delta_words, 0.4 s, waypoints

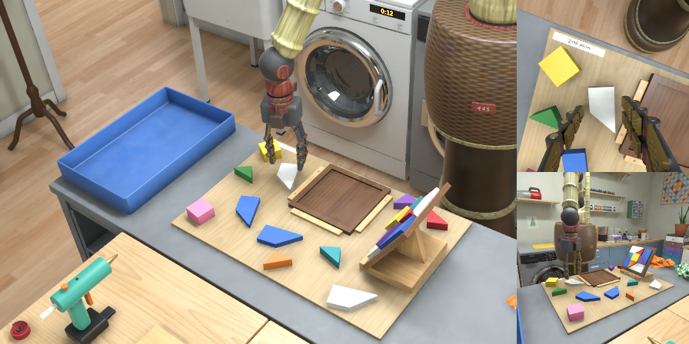R -43 1124 1375, 1 100 0, 96 -1 -30, 63. Camera 1194, -7 64 76, 99 10 0

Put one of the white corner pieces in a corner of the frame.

R left 1 down 32 near 1 tipaway 0
